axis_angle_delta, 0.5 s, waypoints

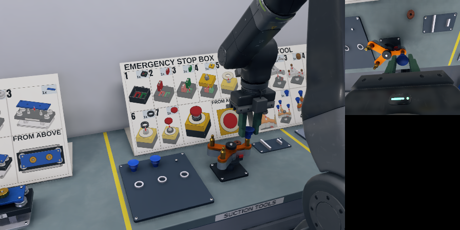R 401 -232 128, 0 0 -100, -40 -92 1, 32. Base. Camera 8 401 548, 67 -59 -46, -67 -75 -1

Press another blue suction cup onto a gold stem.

position: 0.0 0.0 0.4; rotation: 0.09 -0.43 -0.90 0.5; gripper: 4.2
base: 0.0 0.1 0.0
